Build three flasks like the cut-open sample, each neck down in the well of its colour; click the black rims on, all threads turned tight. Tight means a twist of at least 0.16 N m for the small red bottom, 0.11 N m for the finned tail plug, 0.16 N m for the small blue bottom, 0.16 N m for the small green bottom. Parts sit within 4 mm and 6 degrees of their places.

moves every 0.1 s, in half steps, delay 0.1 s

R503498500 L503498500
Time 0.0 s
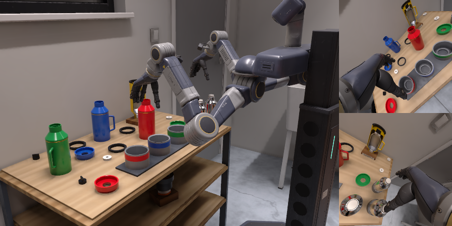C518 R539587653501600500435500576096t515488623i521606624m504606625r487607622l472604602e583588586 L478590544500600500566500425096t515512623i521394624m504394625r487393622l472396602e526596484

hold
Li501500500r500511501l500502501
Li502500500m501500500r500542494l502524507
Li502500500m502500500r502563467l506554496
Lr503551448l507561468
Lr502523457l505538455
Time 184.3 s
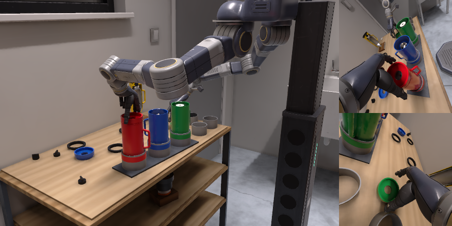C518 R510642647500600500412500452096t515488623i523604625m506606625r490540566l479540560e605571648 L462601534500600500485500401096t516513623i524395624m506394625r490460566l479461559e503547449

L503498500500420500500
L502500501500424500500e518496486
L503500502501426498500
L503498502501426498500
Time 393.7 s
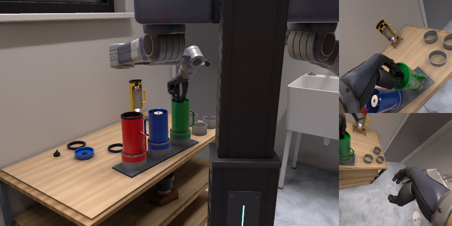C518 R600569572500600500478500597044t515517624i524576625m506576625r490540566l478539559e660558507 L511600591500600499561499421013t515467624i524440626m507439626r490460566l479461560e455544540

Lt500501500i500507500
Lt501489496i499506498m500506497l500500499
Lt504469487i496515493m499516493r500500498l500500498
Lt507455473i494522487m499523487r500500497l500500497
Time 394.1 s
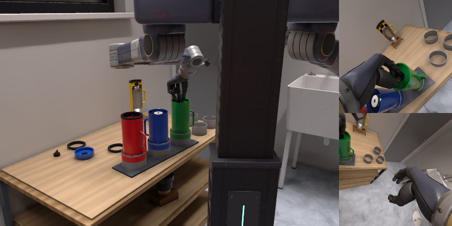C518 R600569572500600500478500597044t515517624i524576625m506576625r490540566l478539559e660558507 L511600591500600499561499421010t515467625i525444627m506440625r490460566l479461560e455543539

Lt506463480i495522489m499515492
Lt505465481m500513493r500500497l501500497
L500504497t506462477i494525487m499516491r500500497
L500508497t507458472i494528484m497517489l501499498
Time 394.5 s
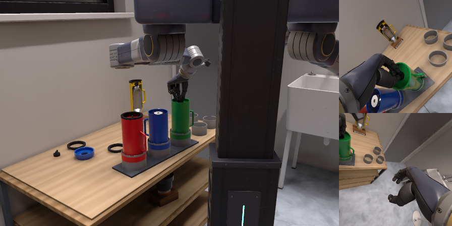C518 R600569572500600500478500597044t515517624i524576625m506576625r490540566l478539559e660558507 L511600591500600499561499421003t515462623i524442626m507446623r490460562l479461556e455543540

L500510497498528499500t507456470i494530483m497518488r500500497l500500498e480496486
R498500499 L500510497497570498500i493529484l500500498e446484462
L501510496497596498500t507457471r500499497l500500498e427478443
L500510493497604498500e429474437
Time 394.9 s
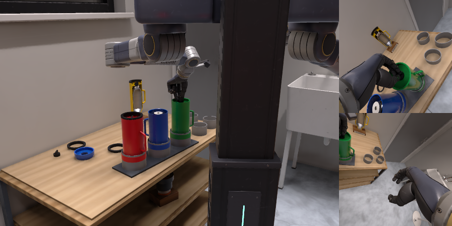C518 R600569572500600500478500597044t515517624i524576625m506576625r490540566l478539559e660558507 L511600592500600500540500408002t515461623i524442626m507447623r491460559l479460554e449541536

L500510493497598498500e445468446
L500510493497584498500r499499499l500499499e465460466
L500510493497574498500e481460482
L499508492497568498500
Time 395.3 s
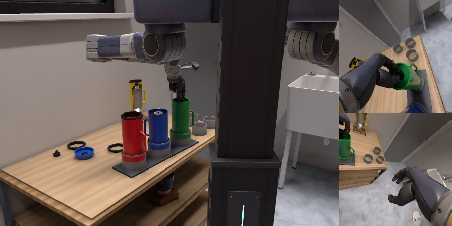C518 R600569572500600500478500597044t515517624i524576625m506576625r490540566l478539559e660558507 L511600592500600500469500405002t515461623i524442626m507446623r490459557l479460552e437533525

L499508492498564499500r500499499l500499499
L499508492497562500500
L497508493497562500500e507536505
L497508493497568500500e515542513
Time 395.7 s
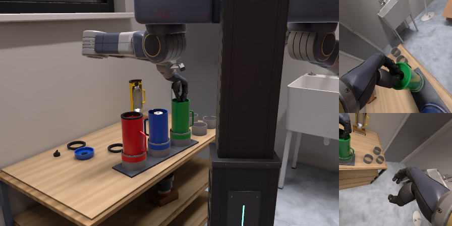C518 R600569572500600500478500597044t515517624i524576625m506576625r490540566l478539559e660558507 L511600592500600500428500431002t515461623i524442626m507446623r490458556l478458551e435532523

L499506492497574500500e524542522
L499506492497582500500
L497506493500594500500e555526557
L496506495500604500500
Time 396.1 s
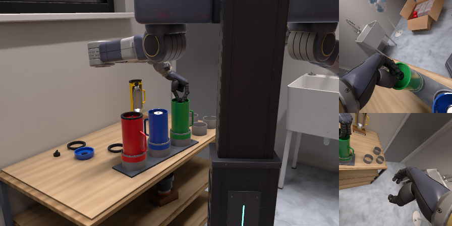C518 R600569572500600500478500597044t515517624i524576625m506576625r490540566l478539559e660558507 L511601592500600499402500479002t515461623i524442626m507446623r490458556l478458551e440541527

L496506495499606502500e588496577
L496506495499606502500
L495506497499606502500e609482568
L495506497500606500500
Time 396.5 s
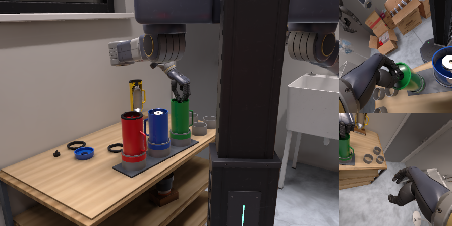C518 R600569572500600500478500597044t515517624i524576625m506576625r490540566l478539559e660558507 L512601591501600499416501555002t515461623i524442626m507446623r490458556l478458551e457541542

L494506498502606501500
L494504498502584501500
L494504498500542503500
L494504498500512503500
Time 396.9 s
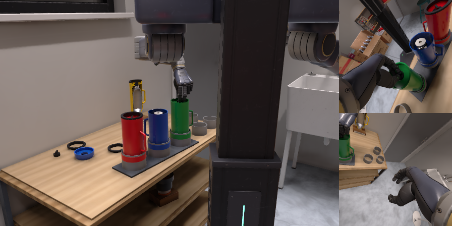C518 R600569572500600500478500597044t515517624i524576625m506576625r490540566l478539559e660558507 L512601591501600499475502597002t515461623i524442626m507446623r490458556l478458551e478538551

hold
hold
L494500498502500501500t503474487i496517492m499511494
L494498498t500497499i500502499m500501499e500492500
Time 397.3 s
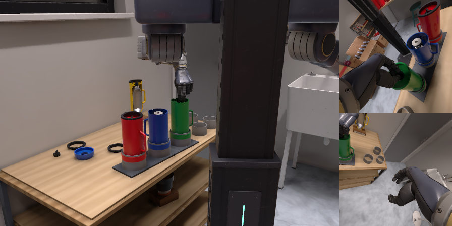C518 R600569572500600500478500597044t515517624i524576625m506576625r490540566l478539559e660558507 L512601591500600498480502598002t515461623i524442626m507446623r490458556l478458551e480537552

Lt500501500i500499500m500499500
Lt500503500i500497500m499498500
Lt500503500i500496500m500497500
L497496498t500506500i500494500m500494500r500501502l500501501
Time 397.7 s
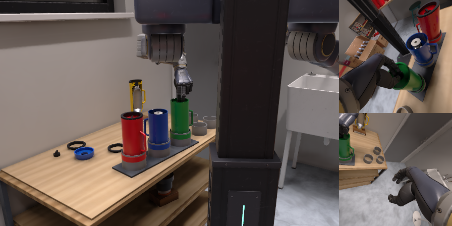C518 R600569572500600500478500597044t515517624i524576625m506576625r490540566l478539559e660558507 L511601591500600499480501598007t515464623i524440626m507443623r490458556l478458551e479536552

L498482499t500507501m500493501r500501504l500502504
L498472499500494500500t500505501i500498500m500495502r500503504l500501503
L498480499500458500500r500501506l501501505
L500492497500422500500e435508478
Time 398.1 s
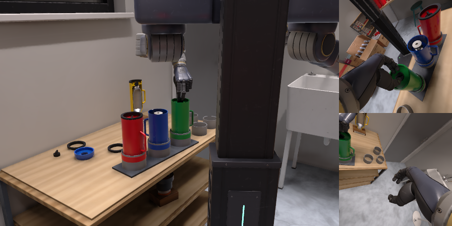C518 R600569572500600500477500597044t515517624i524576625m506576625r490540566l478539559e660558507 L511597592500600499478501598019t515470624i524435626m507437624r490459559l478460554e478535551

L498498496499406502500r500500503l500500503e415514464
L498500496499402502500i499501499r500500502l500500502
L498500496499402502500r500500502e409516445
L500498497500402500500
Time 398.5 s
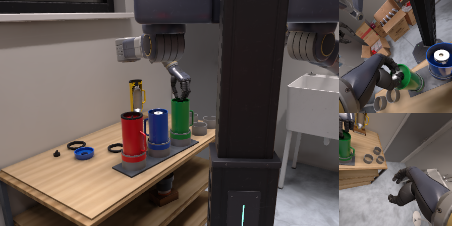C518 R600569572500600500477500597044t515517624i524576625m506576625r490540566l478539559e660558507 L511597592499600498417500556020t515471624i524436625m507436625r490460564l478460558e461538544

L501498498500402500500r500500501l500500501e422506437
L501498498499402502500
L500500497500404503500e443480445
L500500497502408501500l501501501
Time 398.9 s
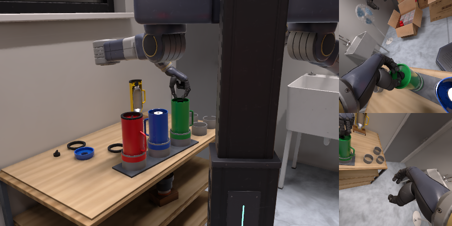C518 R600569572500600500478500597044t515517624i524576625m506576625r490540566l478539559e660558507 L511597592499600497400499494020t515471624i523436625m507436625r490460566l478460559e443539531

L501498496500420500500e475436477
L502498497500432500500
L501500498500436500500
L501498498500438500500e508444506
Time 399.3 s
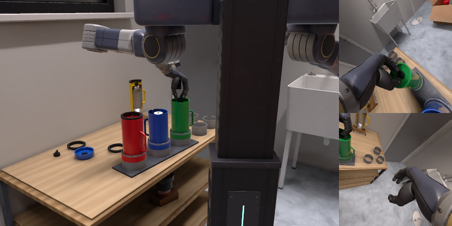C518 R600569572500600500478500597044t515517624i524576625m506576625r490540566l478539559e660558507 L510597591500600497426498433020t515471624i523436625m507436625r490460566l479461560e436526524

L502498497499440502500e507488510
L501500496499442502500e503536507
L501500498500434500500
L499498502499416502500e519590521
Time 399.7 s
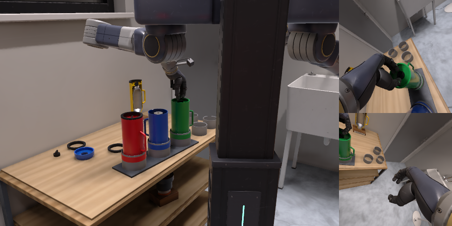C518 R600570572500600500477500597044t515517624i524576625m506576625r490540566l478539559e660558507 L511597591500600496464497407020t515471624i523436625m507436625r490460566l479461560e437522525

L499496502500404503500
L498502499500400503500
L501502498499420504500e559518554
L501510498500460503500
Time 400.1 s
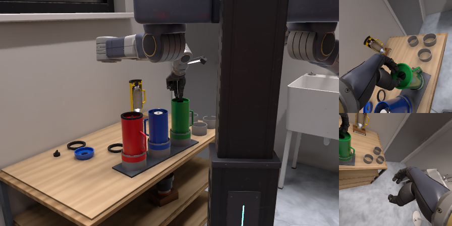C518 R600569572500600500478500597044t515517624i524576625m506576625r490540566l478539559e660558507 L511597591502600497525497403020t515471624i523436625m507436625r490460566l479461560e445537533

L500516497
L497518498
L497514498
hold
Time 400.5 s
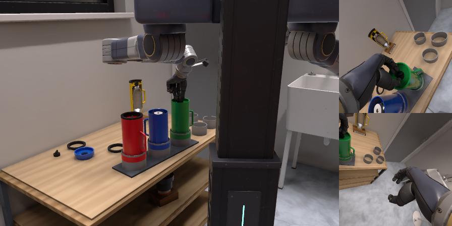C518 R600569572500600500478500597044t515517624i524576625m506576625r490540566l478539559e660558507 L511600592501600498542498409020t515471624i523436625m507436625r490460566l479461560e449539536

hold
hold
Lt500496500i500503500m499505500
hold
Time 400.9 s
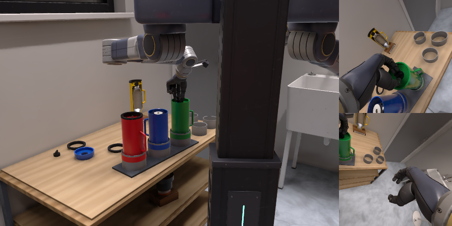C518 R600569572500600500478500597044t515517624i524576625m506576625r490540566l478539559e660558507 L511601592501600498541498409019t515471624i523436625m507436625r490460566l479461560e449539536

Li500504500m500505500
Lt500497501i500504501m500499500
Lt500497501
Lt500501500i500505500
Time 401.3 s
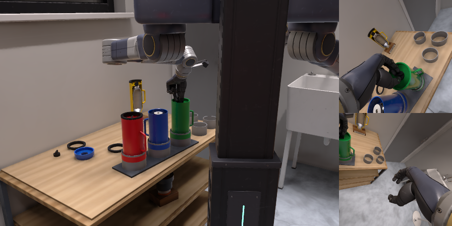C518 R600569572500600500478500597044t515517624i524576625m506576625r490540566l478539559e660558507 L511600592501600498541498409011t515466625i523440626m506440625r490460566l479461560e449539536

Li500505500
Lt501491497i499505498m500505498l500500499
Li499505498r500499499l500499498
Lt501489498r500499498
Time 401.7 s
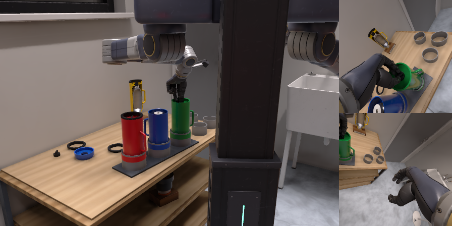C518 R600569572500600500478500597044t515517624i524576625m506576625r490540566l478539559e660558507 L511600592501600498541498409009t515466624i524444626m506440625r490460566l479461560e449539536

L500506497i499507497m500502499l500500498
L501516496t501490497i499508497m500503499r500500498l500500498
L501520496498518499500t501489496i498510496m500504498e493502493
L501522496497556498500t502487496i498509497e463488469
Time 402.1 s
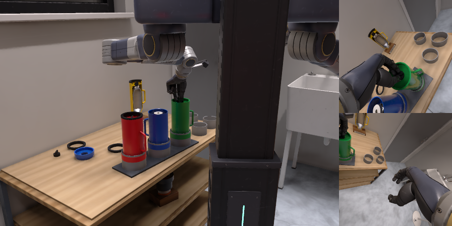C518 R600569572500600500478500597044t515517624i524576625m506576625r490540566l478539559e660558507 L511601592501600499540498408005t515462624i524441626m506442624r490459563l479461557e449540536

L500522497498586499500e446480452
L499522494498596499500t502485495i499510497m499505499r500499499l500500499e448478449
L499522492498590499500t502484494i499511496m499506498e467460467
L497522493498576499500
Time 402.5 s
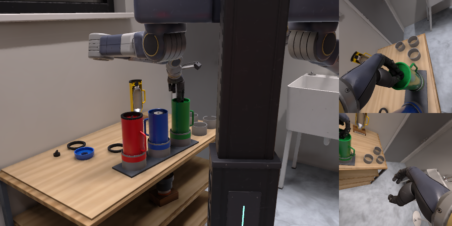C518 R600569572500600500477500597044t515517624i524576625m506576625r490540566l478539559e660558507 L511601592501600498487498401005t515462624i524441626m506442624r490459563l479460556e439534528

L496520495498564499500t502482493i498512496m500507497r499500499
L496520495498558499500
L496520495500558500500t503480492i497513495m500508496
L495520494500560500500e501540498
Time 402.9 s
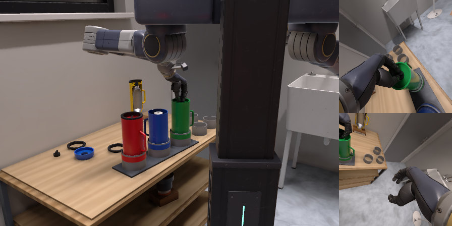C518 R600569572500600500478500597044t515517624i524576625m506576625r490540566l478539559e660558507 L511601592501600498436499424004t514461624i525442626m506442624r490459561l478460556e436528524

L496518492498560499500t503479491i497514495m499509496r500500499l501499499e506548502
L497518493498570499500t503478490i497515494m499510495e516554512
L497518493500582500500t503477490e532554528
L498518496500590500500t503476489m500511495e548542544
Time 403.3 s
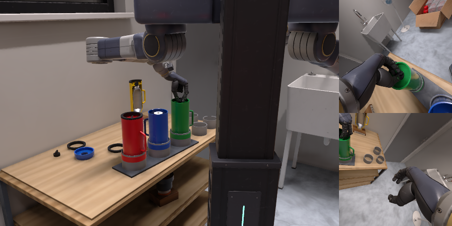C518 R600569572500600500478500597044t515517624i524576625m506576625r490540566l478539559e660558507 L511601592501600498407500464004t515461623i525441626m506442624r490459561l479460555e438536525

L496518495501596498500t503475489i496516493r500500499e562526558
L496518495501598498500t503474488i496517493m499512495e572512564
L496518495500598500500e586504566
L496518495502598501500t502473487i496520492m499512494l500500499e594496564
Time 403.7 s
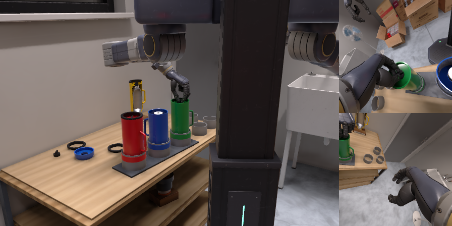C518 R600569572500600500478500597044t515517624i524576625m506576625r490540566l478539559e660558507 L511601592502600499406502533003t518459623i524440627m506444624r490459560l479460555e450541536

L495518494502600501500e602490557
L493518495502600501500t501472485i497521491r500499499e606490548
L492518497502598501500e602492536
L491518496502572501500t499471484i497524490m499509495e575496526
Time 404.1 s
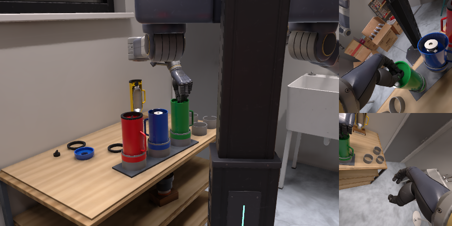C518 R601569572500600500478500597044t515517624i524576625m506576625r490540566l478539559e660558507 L512601592502600498453502588001t521459623i523438627m507449622r490458559l478460554e471538549

L491516496502534501500t499470484r500500499
hold
Lt499469483i501526490m499507496l500500499
Lt499469482i501527489
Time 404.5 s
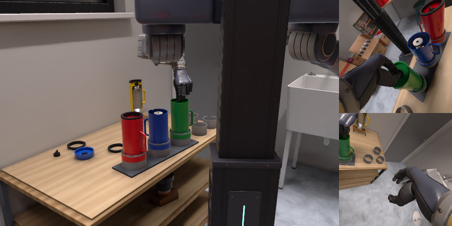C518 R600569572500600500477500597044t515517624i524576625m506576625r490540566l478539559e660558507 L511601591502600498475503597000t522458622i518437627m506451621r490458559l478460554e480537552

L496510499t498473485i502524490m499504497l501500500
L494498498t495488495i503515495m499497501r500501503l501501503
L491494499t492505501i501504498m500490504r500501507
Lt492510502i503502498m501488504r500501506l500501503
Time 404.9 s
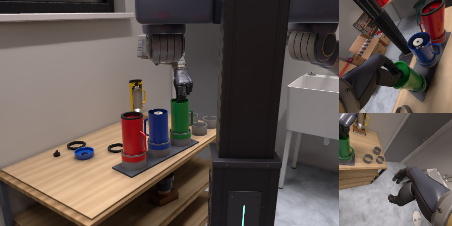C518 R601569572500600500478500597044t515517624i524576625m506576625r490540566l478539559e660558507 L511601591501600498475503597000t523457622i520437627m506451621r490459559l479460554e479537552

L497496498502480501500t492510501m501490503r500500505
L498496496500448503500t493508501i502501499r500500502l500500502
L498498496499426502500t495505500
L498498496499420502500t500501500l500500502e426512470
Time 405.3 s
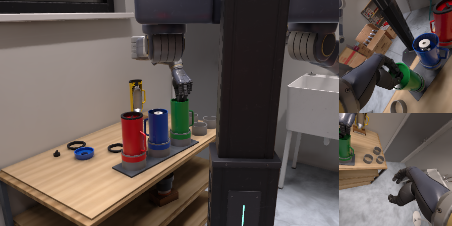C518 R600569572500600500477500597044t515517624i524576625m506576625r490540566l478539559e660558507 L511601592500600498457502590015t514468624i523439625m507438625r490460566l478461557e474537550

L498500496499422502500t502498500m500501500
L500500497500422500500e425510457
L501498498498442499500i499500500l501500501
L500500497498474499500
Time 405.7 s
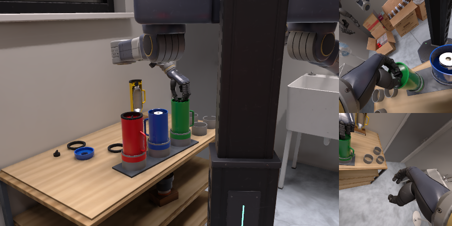C518 R600569572500600500478500597044t515517624i524576625m506576625r490540566l478539559e660558507 L510601592500600498411501545014t515468624i524439625m507439625r490460566l478461559e456540541

hold
L501502498
hold
hold
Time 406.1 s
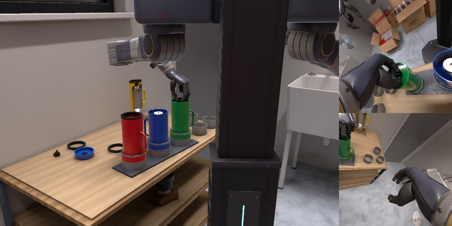C518 R600569572500600500478500597044t515517624i524576625m506576625r490540566l478539559e660558507 L511601592501600497408502539014t515468624i523439625m507439625r490460566l479461559e454541539

hold
Lt500495500i500504500m500505500
hold
Lt500495500i500504500m499500500
Lt500501500i500504500m500498500
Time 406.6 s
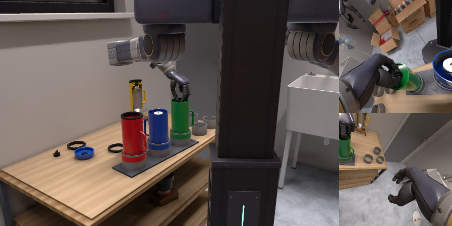C518 R600569572500600500478500597044t515517624i524576625m506576625r490540566l478539559e660558507 L511601592501600497408502540010t515466624i523441625m507441625r490460566l479461559e454541539

Lt500501500i500504501
Li500504500
Lt500498500i500501500m500501500
Lt503477491i498509495m499511495r500500498l500500499
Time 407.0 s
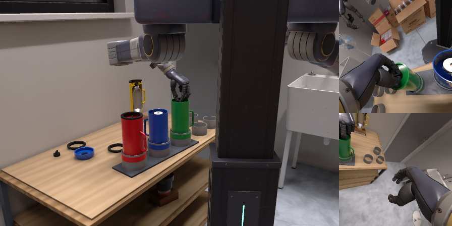C518 R600569572500600500478500597044t515517624i524576625m506576625r490540566l478539559e660558507 L511601592501600497408502540007t515465625i524446626m507440625r490460566l479461559e454541539

Lt503472488i497511494m499513494r500500497l500500497
Lt503476490i497512495
Lm499511495r500500497l500500497
Lt504477489i498513494m499512494r500500497l500499498
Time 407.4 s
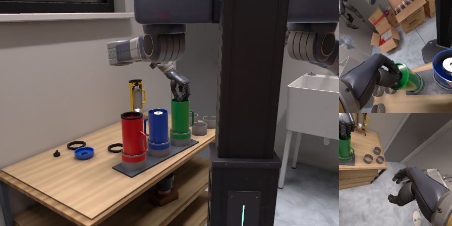C518 R600569572500600500478500597044t515517624i524576625m506576625r490540566l478539559e660558507 L511601592501600497408502540001t514460623i523446625m506442624r490460564l479461557e454541539

L500506497t504475489i498514494
L500516497t504474488m500513494r500499498l500499499
L498520499
Lt504472486m499514493l500500499
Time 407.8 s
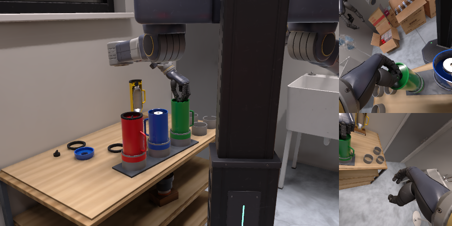C518 R600569572500600500478500597044t515517624i524576625m506576625r490540566l478539559e660558507 L511601591502600497408502540000t515460623i525447625m506442624r490459561l478460555e454541539

hold
Lt504470484i495515493r500499499
hold
L497520498502520501500t504468483m498515492
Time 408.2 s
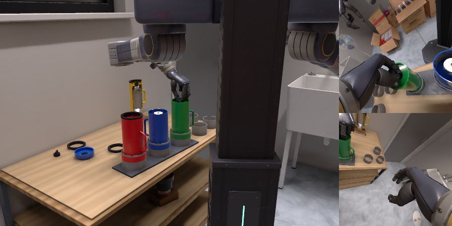C518 R600569572500600500478500597044t515517624i524576625m506576625r490540566l478539559e660558507 L511601592501600497408502540000t515460623i525447625m508443624r490459560l478460554e454541540

L497520498502552501500t505468482i495516492l501499499
L496520499502570501500t505467482i495517492m497516492r499500499e573494542
L496520499503576500500t504466481i496519491e580492542
L497520500503578500500t504465480m498514492e585492536
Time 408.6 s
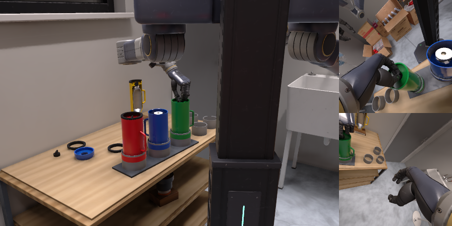C518 R600569572500600500478500597044t515517624i524576625m506576625r490540566l478539559e660558507 L511601591501600497421503561000t516460623i522445625m508445624r490458559l479459553e463540545

L496520499503578500500t504464479i498522490e581496528
L494520498503558500500e556500518
L493520500502526501500t501462477i497524489r500500499l500500499
hold
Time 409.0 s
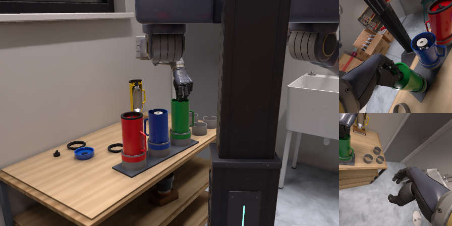C518 R601569572500600500478500597044t515517624i524576625m506576625r490540566l478539559e660558507 L512601591502600497469503595000t523460623i523443626m504454619r490458559l479459553e479537551

Lt499461475i496525488m501506496r500499499
hold
L493520500502504501500t500460474i496526487m501508495
L493522500503520500500t499459473m498510494r500500499
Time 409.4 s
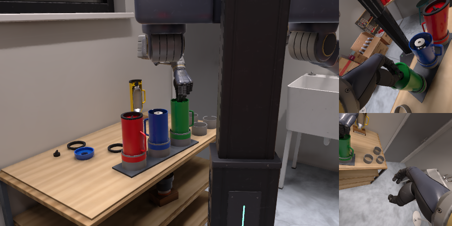C518 R600569572500600500477500597044t515517624i524576625m506576625r490540566l478539559e660558507 L512601591501600497471503596000t524460623i523443626m507452620r490457557l478459552e480537552

L493522500503536500500
L493520500504528501500t499458471i496527486l500500499
L492520501504512501500
Lt498457470i495529485m499507495
